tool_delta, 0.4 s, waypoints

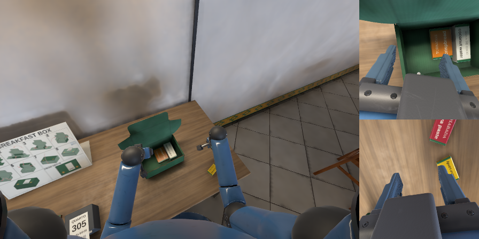R 198 780 375, 11 99 9, 47 3 -88, 64. L -192 713 333, -7 88 47, 98 -2 18, 78. Base. Camera 880, 0 79 62, 100 0 0

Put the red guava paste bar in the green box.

R548549523490501554500 L500500500 B500500500
